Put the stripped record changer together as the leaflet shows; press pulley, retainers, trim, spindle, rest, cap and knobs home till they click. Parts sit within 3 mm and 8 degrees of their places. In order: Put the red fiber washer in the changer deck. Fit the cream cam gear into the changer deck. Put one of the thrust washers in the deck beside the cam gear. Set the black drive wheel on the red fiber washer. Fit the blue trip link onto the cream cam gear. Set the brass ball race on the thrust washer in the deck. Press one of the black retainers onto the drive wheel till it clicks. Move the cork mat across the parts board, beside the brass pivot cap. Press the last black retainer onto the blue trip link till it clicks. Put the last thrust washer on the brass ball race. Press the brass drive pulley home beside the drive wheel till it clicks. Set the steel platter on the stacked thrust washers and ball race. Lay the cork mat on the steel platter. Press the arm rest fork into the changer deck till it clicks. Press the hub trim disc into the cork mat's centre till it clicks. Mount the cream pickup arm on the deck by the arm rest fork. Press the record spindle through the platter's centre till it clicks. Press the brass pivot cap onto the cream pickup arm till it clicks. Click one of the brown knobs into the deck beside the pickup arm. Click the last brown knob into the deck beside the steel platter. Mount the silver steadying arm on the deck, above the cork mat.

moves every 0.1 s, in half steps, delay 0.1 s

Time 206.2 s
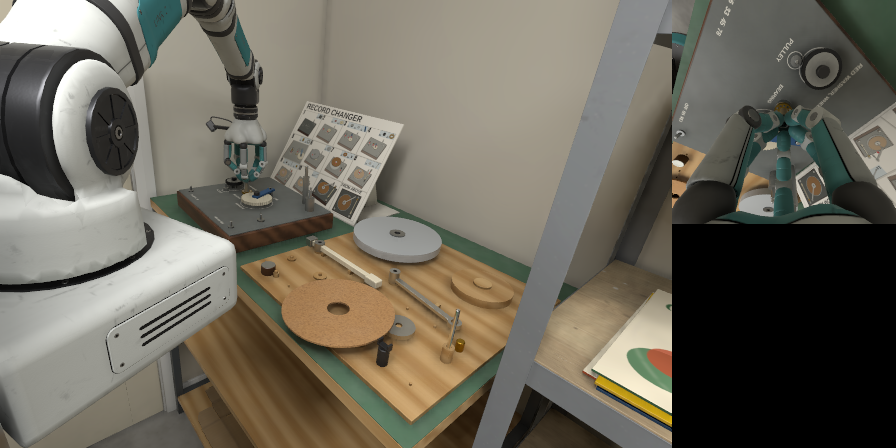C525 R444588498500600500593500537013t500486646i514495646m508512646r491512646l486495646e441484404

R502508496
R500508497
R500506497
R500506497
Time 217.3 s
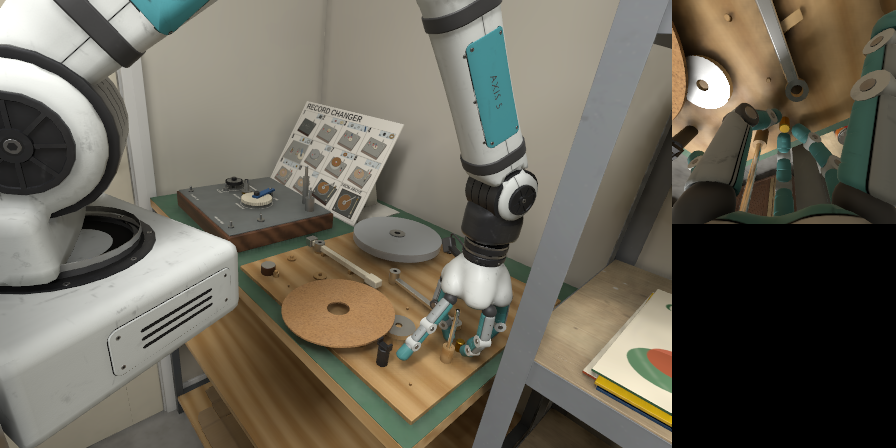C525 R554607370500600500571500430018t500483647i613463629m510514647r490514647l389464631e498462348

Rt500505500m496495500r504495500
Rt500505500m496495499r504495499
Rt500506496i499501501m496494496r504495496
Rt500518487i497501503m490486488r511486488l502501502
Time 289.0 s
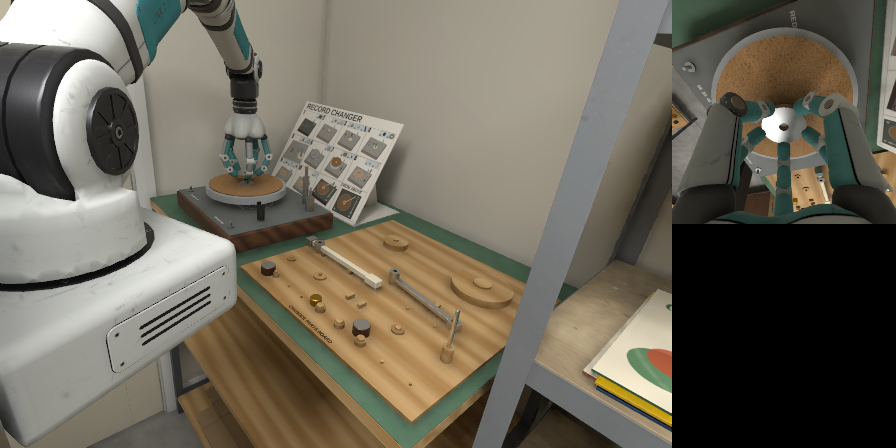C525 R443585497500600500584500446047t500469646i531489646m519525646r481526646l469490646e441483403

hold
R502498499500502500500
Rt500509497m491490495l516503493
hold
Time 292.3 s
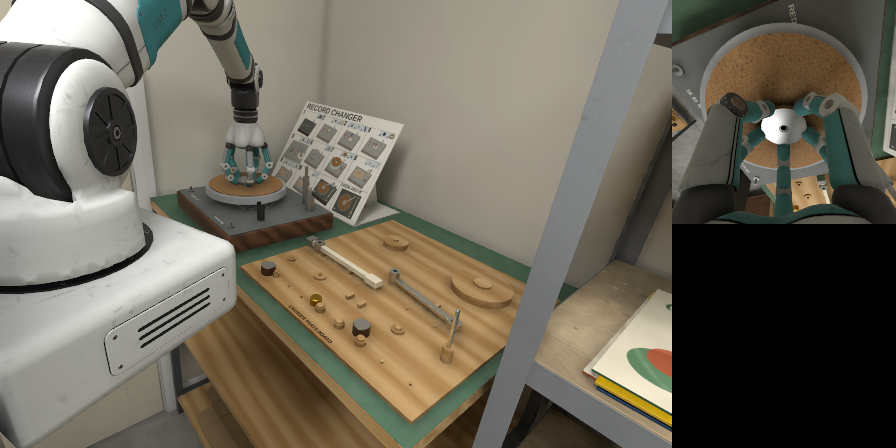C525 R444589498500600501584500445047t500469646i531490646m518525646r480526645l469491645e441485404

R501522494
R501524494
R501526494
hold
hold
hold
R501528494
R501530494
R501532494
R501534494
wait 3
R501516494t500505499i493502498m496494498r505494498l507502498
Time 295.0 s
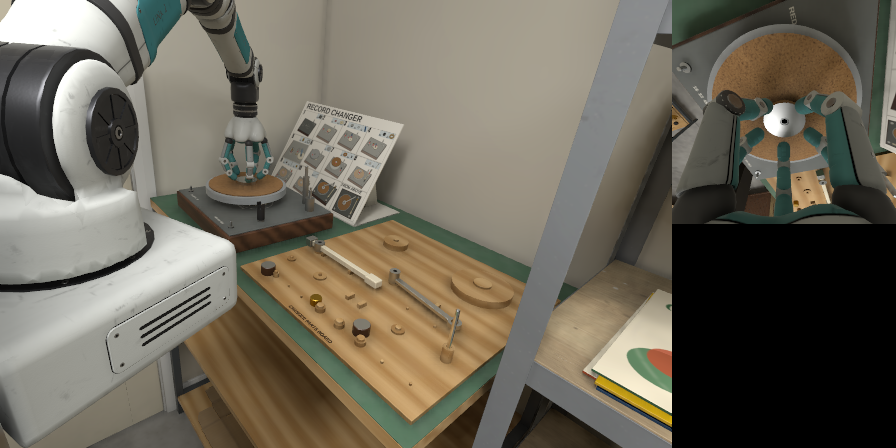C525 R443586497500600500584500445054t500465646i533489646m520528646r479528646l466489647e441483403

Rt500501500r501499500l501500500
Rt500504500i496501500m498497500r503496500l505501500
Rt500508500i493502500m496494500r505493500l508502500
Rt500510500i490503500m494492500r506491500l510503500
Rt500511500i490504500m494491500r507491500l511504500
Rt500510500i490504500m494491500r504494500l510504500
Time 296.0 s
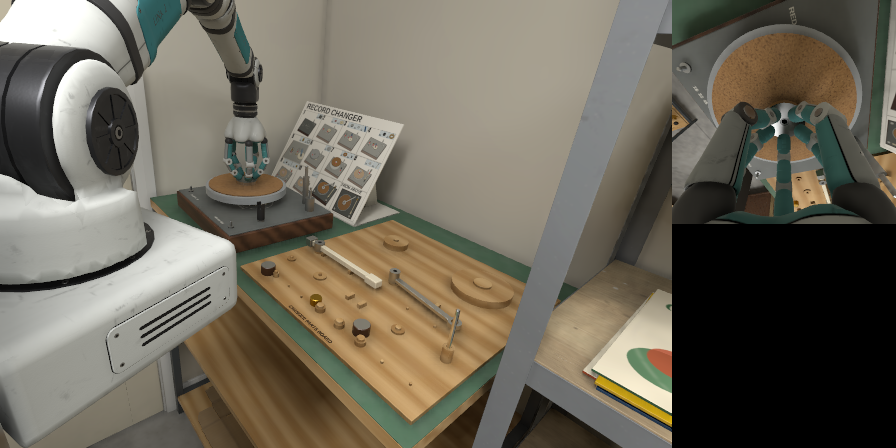C525 R443586497500600500584500445024t500481647i519494647m512516647r488516647l482494647e441483403

Rt500501500i499500500m499499500r501499500l501500500
Rt500502499i496501499m498497499r503497499l504501499
Rt500496502i503499503m502503503r497504503l495499503
hold
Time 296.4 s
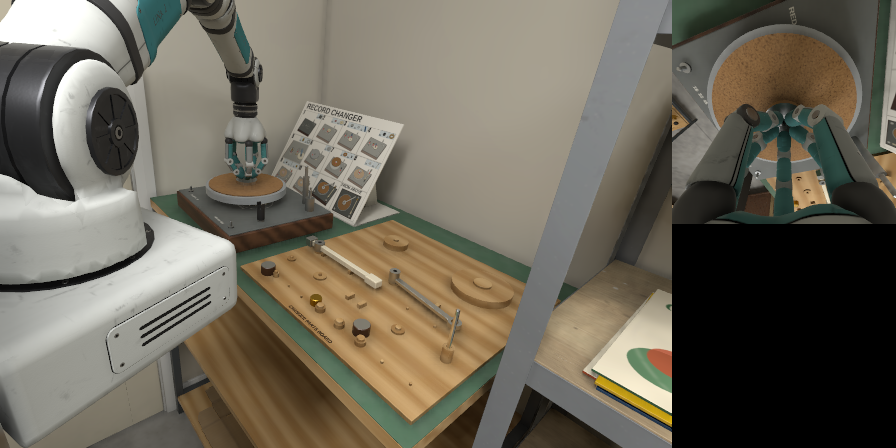C525 R443586497500600500584500445014t500485645i514495645m509512645r492512645l487495645e441483403

Rl496499501
Rt500499500r499501500
Ri501500500m501501500
hold
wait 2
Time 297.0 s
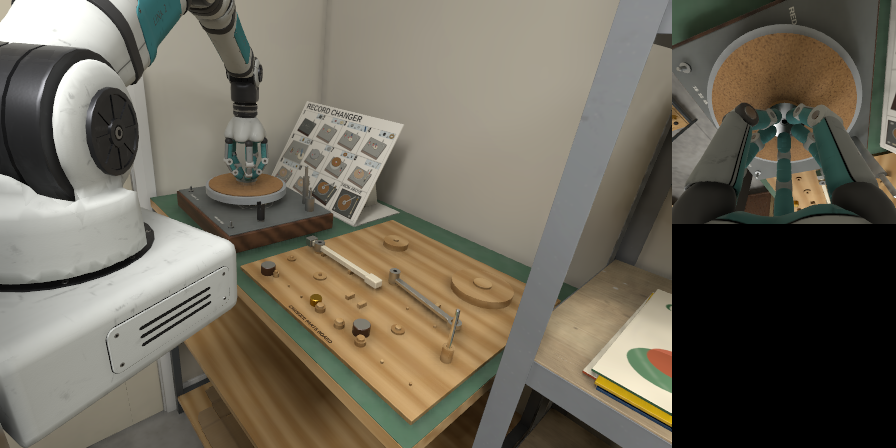C525 R443586497500600500584500445020t500482646i517495647m511515647r490514646l483495646e441483403

hold
R502502496
R502506496
R500510497
R500514497
R500518497
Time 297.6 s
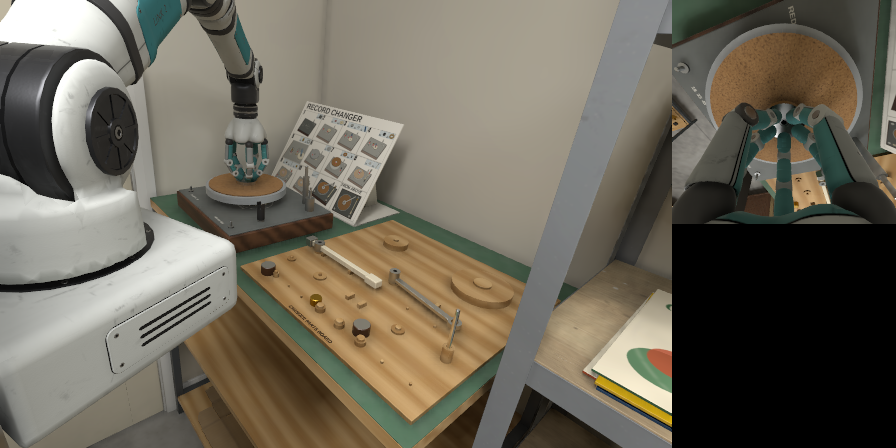C525 R444587497500600500584500445020t500482646i517495646m510515646r489515646l483495646e441484403

R500522497
Rl500500501
Rr500500501
Rt500499501i501499501m501499501l500499501
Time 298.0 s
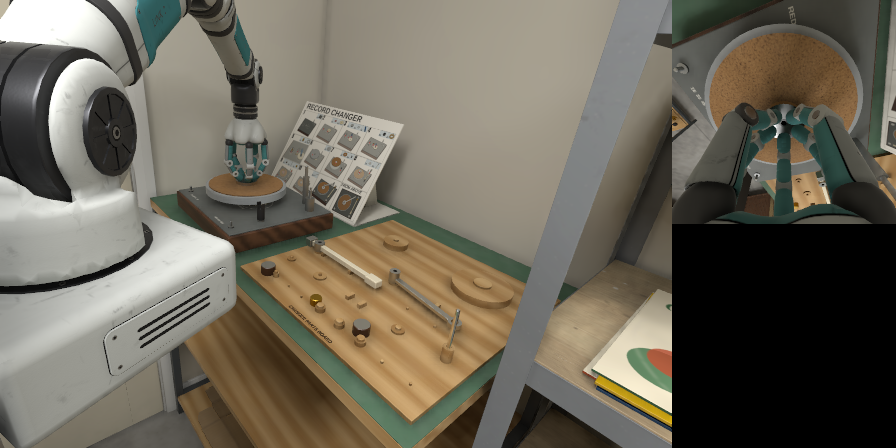C525 R444587497500600500584500445020t500482646i517495646m510515646r489515646l483495646e441484404

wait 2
Ri502499501
Rt500497501i504498501m503501501r499502501l498498501
R500510497t500493501i508497501m505504501r496505501l494497501
R500500497t500488501i512495501m508508501r493509501l489496501
R500498497t500483501i516494501m512512501r490514501l484494501
R501498494t500481500i518494500m513515500r489516500l481493500
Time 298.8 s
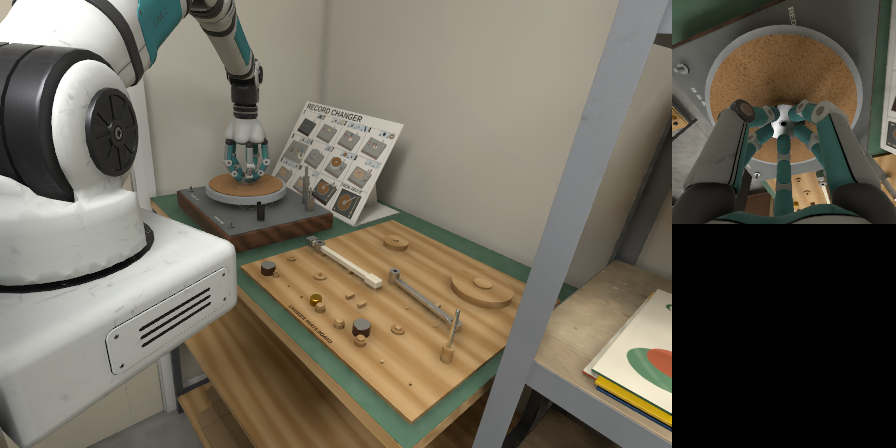C525 R444587498500600500584500445038t500472647i526491647m516520647r484521647l475492647e441484403

R501496494t500488500i519494499m513517499r488517499l481493499
R501494494t500493499i511497499m507511499r491514499l486495499
Ri503500500m501504500r497504500l496499500
R500496497t500499500i498501501r501498501l501501501
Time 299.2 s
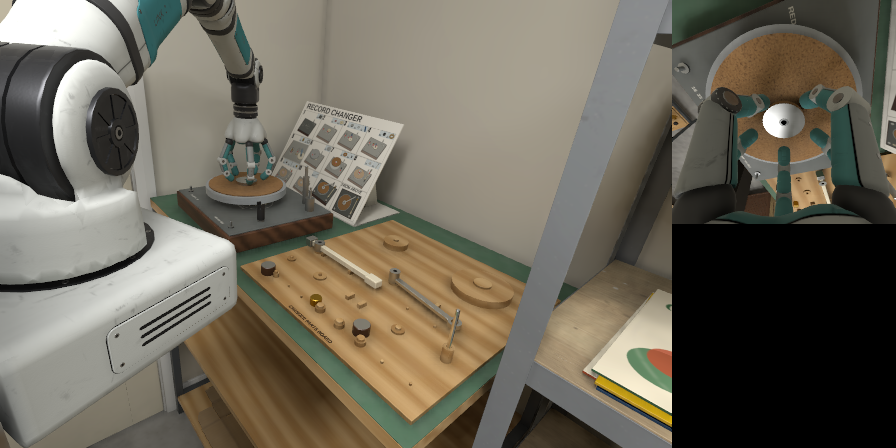C525 R444586497500600500584500445071t500459646i542486646m526535646r473537646l458485646e441483403

Rm498498501l503502501
hold
hold
Rt500493502i510497502m503505502r496505502l490497502
Rt500477505i528491503m513518504r487518504l470490503
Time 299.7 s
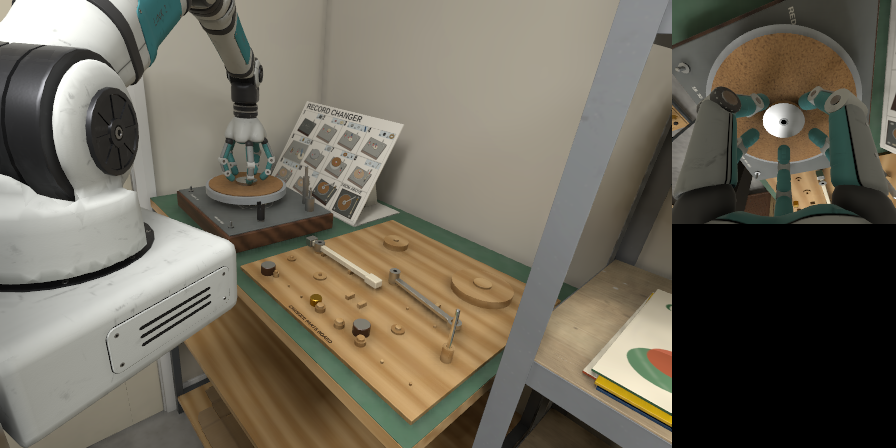C525 R444586497500600500584500445069t500457647i541487647m525534647r475534647l459487647e441483403

Rt500461502i556482494m522531502r478531502l442481492
Rt500463498i560480483m523532498r477532498l444482486
Rt500476496i545485480m517523495r483523495l462488484
Rt500486496l485495490
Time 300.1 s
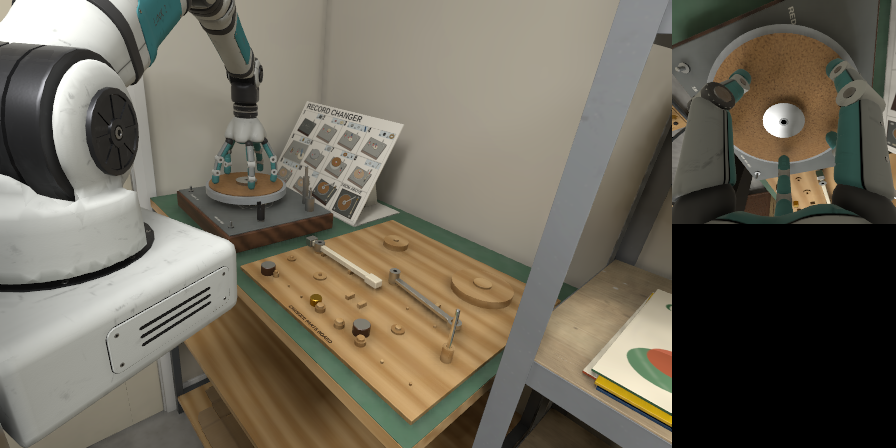C525 R444586497500600500584500445152t500416648i604466637m549568649r450568649l397467638e441483403

Rl494498495
Ri504499496l494498495
Rt500501500r500501500
R502496496t500506500m498498500r501498500l492497493
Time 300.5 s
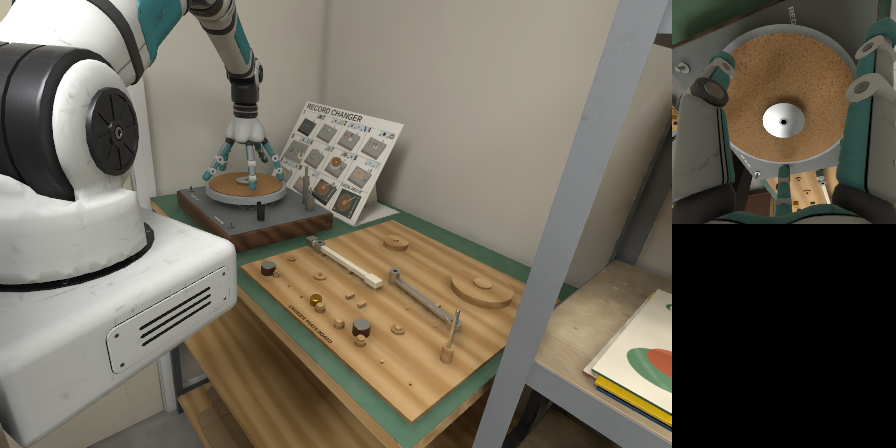C525 R444586497500600500584500445158t500409646i610464632m553572646r447573646l394466635e441483403

R506488491500496500500t500509500m496495500r504495500
R510480486500494500500t500511500i503499497m495493500r505493500
R517478478500490500500t500511500m494492500r506492500
R524482471500486500500t500508500m494492500r506492500
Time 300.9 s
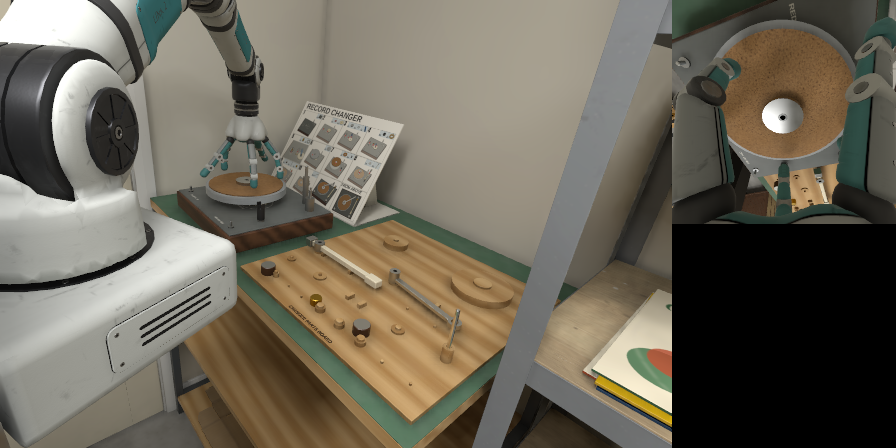C525 R445584496500600500585500448146t500420647i610464632m548566647r452566647l388463630e442480401

R528486468500482500500t500506500m494492500r506491500
R530488466500482500500t500504500m494491500r507491500
R530490466500482500500t500505500m493491500r507491500
R530492466500482500500t500506500m493491500r507491500
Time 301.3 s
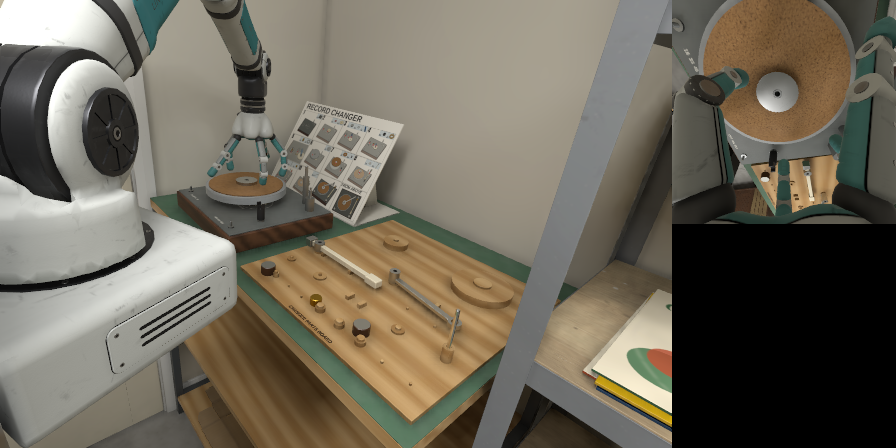C525 R451581489500600500591500459124t500429647i610464632m541556647r459556647l388463630e445473397

R530494466500482500500t500507500m493491500r507491500
R530494466500482500500t500508500m493491500r507491500
R528496468500482500500t500508500m493490500r507491500
R530496466500482500500t500508500m493490500r507490500
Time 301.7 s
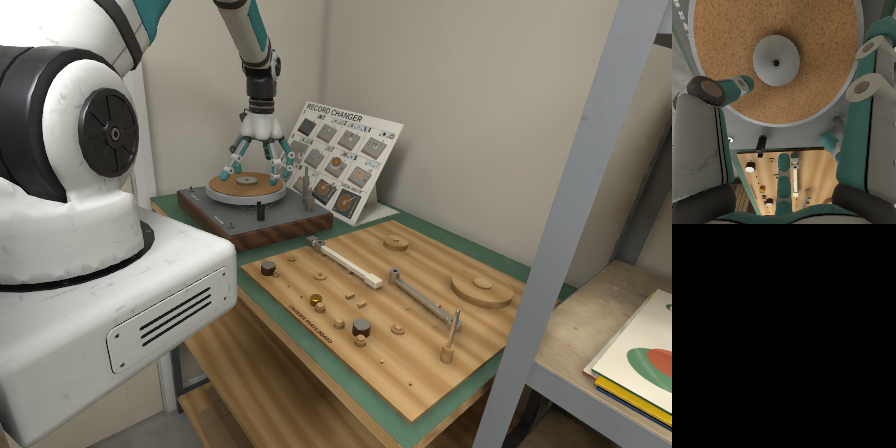C525 R457580483500600500596500472100t500437647i610464632m532545647r468545647l388463629e447469393

R530496466500482500500t500508500m493490500r507490500
R530496466500482500500t500508500m493490500r507490500
R530496466500484500500t500509500m493490500r507490500
R527496466500484500500t500510500m493491500r507490500
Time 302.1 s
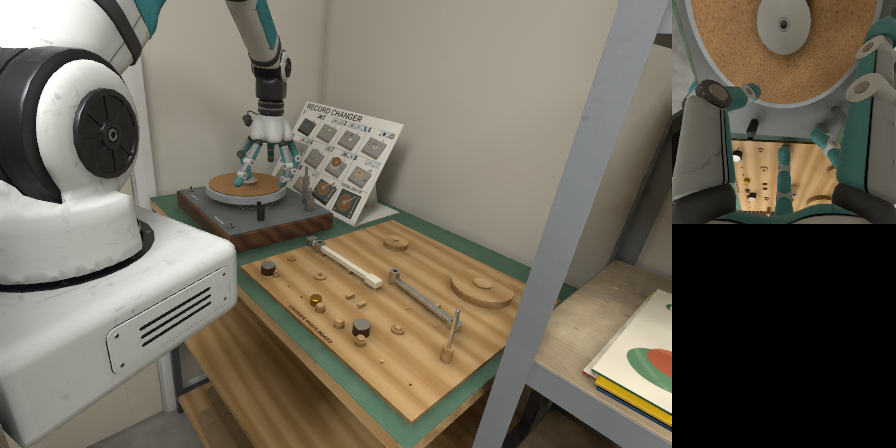C525 R464580476500600500599500487071t500449647i610464632m523532647r477532647l388463629e450464389

R530498466500482500500t500511500m493491500r507490500
R530498466500482500500t500511500m493490500r507490500
R530498466499482498500t500511500m494491500r505494500
R530498466499482498500t500511500m497495500r503495500
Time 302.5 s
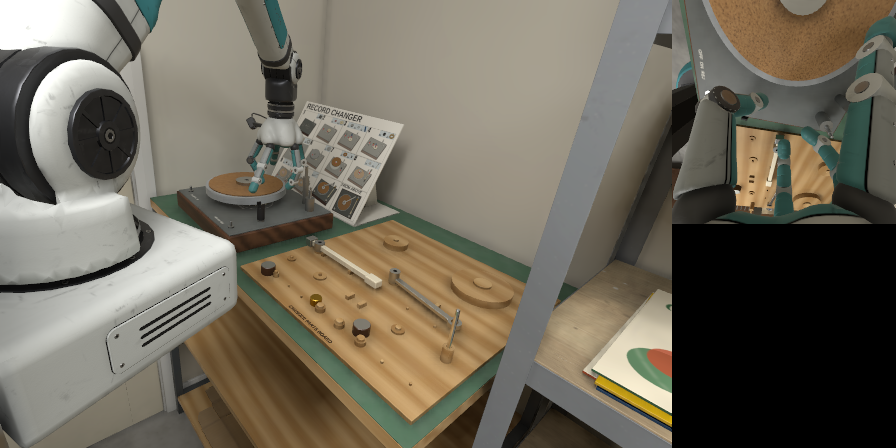C525 R470580470500600500600500498047t500461647i610464631m516522647r484522647l388463629e452461385

R528500468500482500500t500511500m498497500r503496500
R528500468500482500500t500512500
R529500465500482500500t500504498m497496498r503495498
R530500466500482500500t500511494i499500500m493490494r507490494l502501502
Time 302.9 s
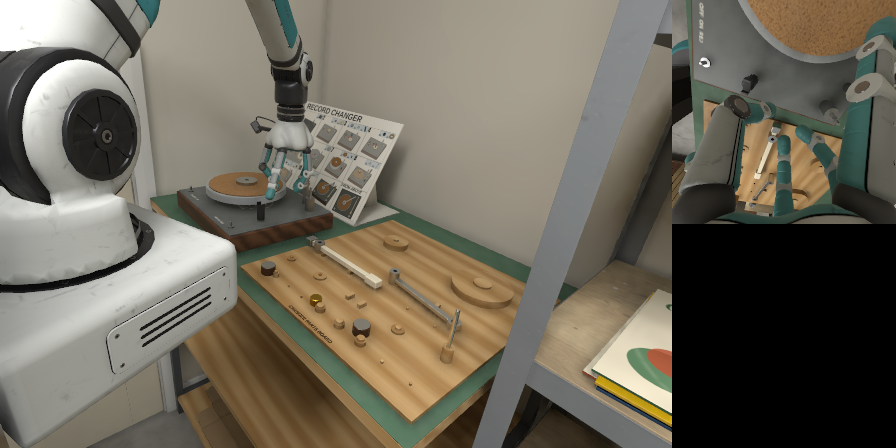C525 R476581463500600500599500512031t500475647i610464631m514518647r487518647l388463629e455459382

R530500466500482500500t500502500i502499498m499500500r500501500l500500499
R530502466500482500500t500503499i502499498m499498499r501499499l501500500
R530502466500482500500t500507497i501500499m497496497r503496497l502501502
R528502468500484500500t500499502i504499496m503503502r498503502l496499496
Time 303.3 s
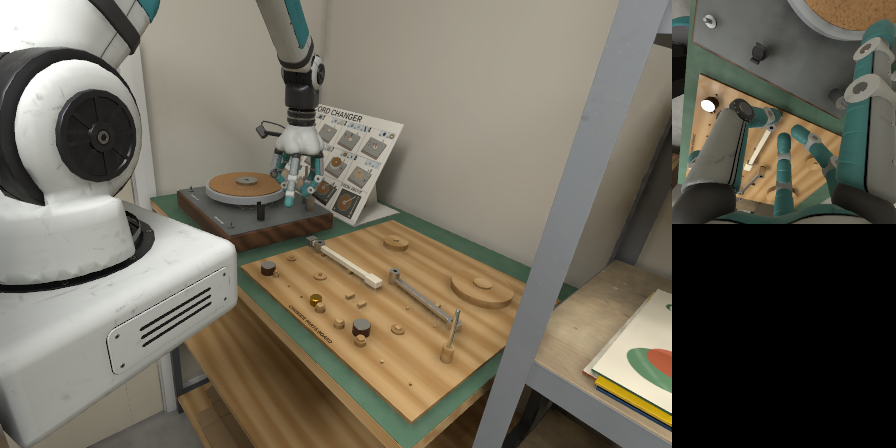C525 R483581457500600500597500526021t500480644i610464632m510514645r490514645l391464633e457456379

R528504468500484500500l496499496
R530506466500482500500i504499496m504506503r496506503
R530506466500482500500i503499498l496499496
R528506468499482498500r499501500l496499496
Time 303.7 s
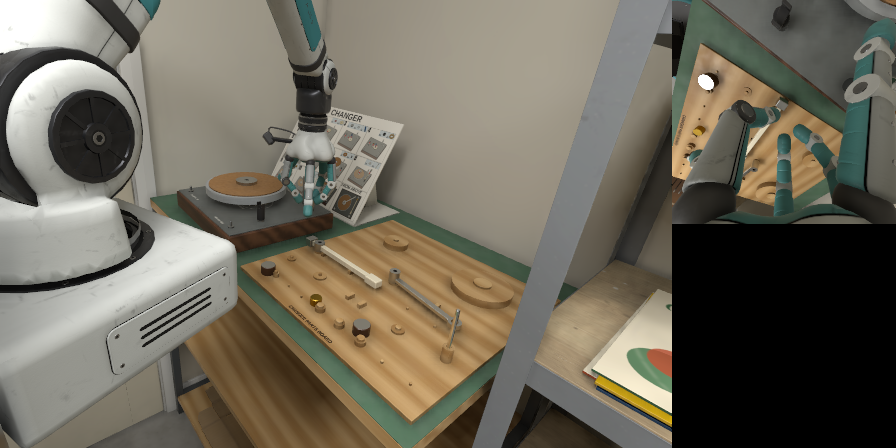C525 R489583450500600501593500538027t500478647i609464632m513517646r488517647l391465633e460455376

R528508468499482498500i504499496
R528510468500484500500i503499498
R527512469500484500500
R527514469500484500500
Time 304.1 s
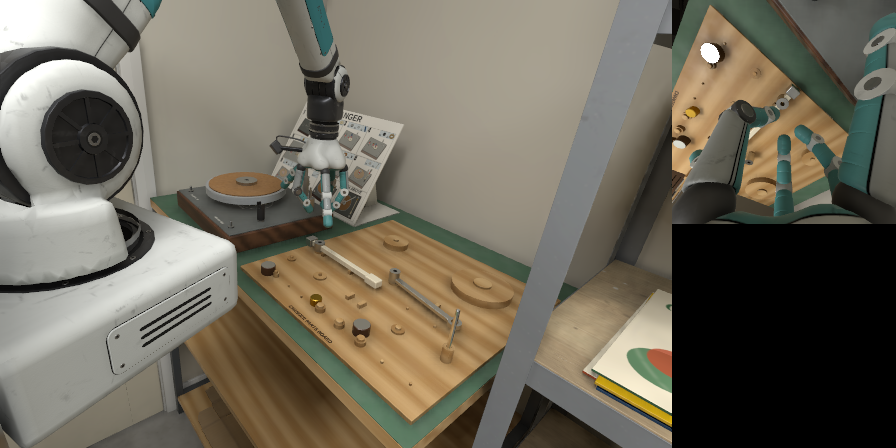C525 R495585444500600500587500549028t500478647i613463629m513518646r487518646l391465633e463455374

R525518470500484500500
R525520473500486500500
R521526475500486500500
R520530476500488500500
